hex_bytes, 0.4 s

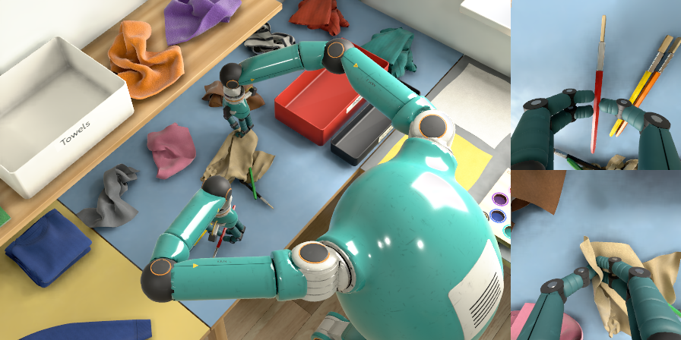R -111 1583 1250, 1 100 -3, 75 -3 -66, 0, tips 0 -5 143, 12 6 145, -12 6 145. L -147 1587 886, 0 100 1, -95 -1 30, 6, tips 0 13 129, 12 -10 130, -12 -10 131. Base. Camera 1614, -3 82 57, 100 4 0

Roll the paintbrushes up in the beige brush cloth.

800800800800800800FFF80080080080080080080080080094988788880580CB36FFF800800800800800800800800800800800800
